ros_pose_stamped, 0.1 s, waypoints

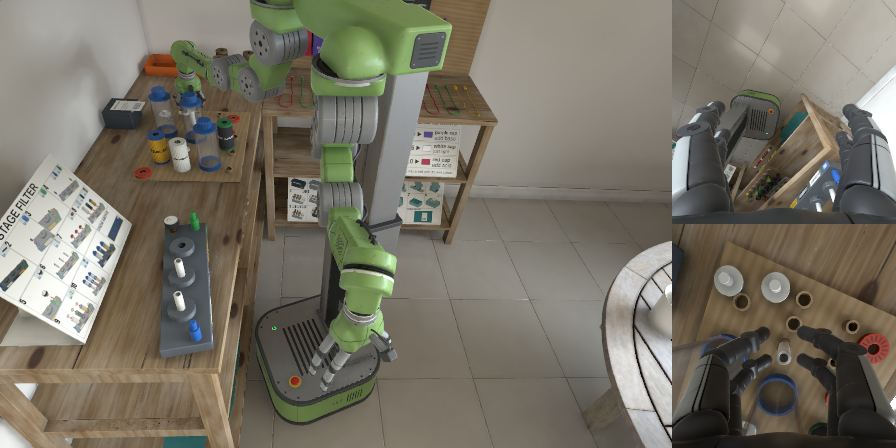R 260 -800 94, 2 -29 -96, -100 -7 0, 29, tips 19 -23 147, 18 23 147, -18 23 146, -18 -23 146. L 180 509 222, 0 0 -100, 98 20 0, 126, tips 18 74 147, 18 -74 147, -18 -74 147, -18 74 147. Base. Camera 431 861 965, -35 -65 -68, -91 41 8
right_pose: {position: {x: 0.2601, y: -0.8005, z: 0.0936}, orientation: {x: 0.724, y: -0.674, z: 0.107, w: 0.099}}
right_gripper: {position: 0.0293}
right_thumb: {thumb_x: 0.0185, thumb_y: -0.0226, thumb_z: 0.1470}
right_index: {index_x: 0.0184, index_y: 0.0226, index_z: 0.1467}
right_middle: {middle_x: -0.0184, middle_y: 0.0230, middle_z: 0.1464}
right_ring: {ring_x: -0.0184, ring_y: -0.0230, ring_z: 0.1465}
left_pose: {position: {x: 0.1796, y: 0.5093, z: 0.2223}, orientation: {x: 0.634, y: 0.773, z: -0.001, w: 0.001}}
left_gripper: {position: 0.1261}
left_thumb: {thumb_x: 0.0184, thumb_y: 0.0740, thumb_z: 0.1466}
left_index: {index_x: 0.0184, index_y: -0.0741, index_z: 0.1465}
left_middle: {middle_x: -0.0184, middle_y: -0.0741, middle_z: 0.1465}
left_ring: {ring_x: -0.0184, ring_y: 0.0741, ring_z: 0.1465}
base: {forward: 0.0000, left: 0.0000, turn_left: 0.000}

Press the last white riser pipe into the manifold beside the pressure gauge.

right_pose: {position: {x: 0.2608, y: -0.8008, z: 0.0800}, orientation: {x: 0.726, y: -0.671, z: 0.106, w: 0.102}}
right_gripper: {position: 0.0267}
right_thumb: {thumb_x: 0.0185, thumb_y: -0.0213, thumb_z: 0.1470}
right_index: {index_x: 0.0184, index_y: 0.0214, index_z: 0.1467}
right_middle: {middle_x: -0.0184, middle_y: 0.0208, middle_z: 0.1464}
right_ring: {ring_x: -0.0184, ring_y: -0.0207, ring_z: 0.1464}
left_pose: {position: {x: 0.1799, y: 0.5094, z: 0.2222}, orientation: {x: 0.636, y: 0.772, z: -0.002, w: -0.001}}
base: {forward: -0.0001, left: -0.0004, turn_left: 0.000}
